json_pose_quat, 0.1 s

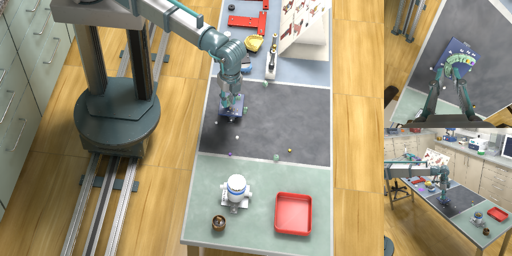R 446 578 933, 0 0 -100, -56 83 0, 18. Base. Camera 1635 642 2367, -59 -10 -80, -15 99 -1
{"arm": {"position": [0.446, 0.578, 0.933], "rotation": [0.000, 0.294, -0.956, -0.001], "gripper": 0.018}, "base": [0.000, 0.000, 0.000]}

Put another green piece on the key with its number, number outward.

{"arm": {"position": [0.444, 0.579, 0.932], "rotation": [-0.002, 0.294, -0.956, 0.003], "gripper": 0.017}}
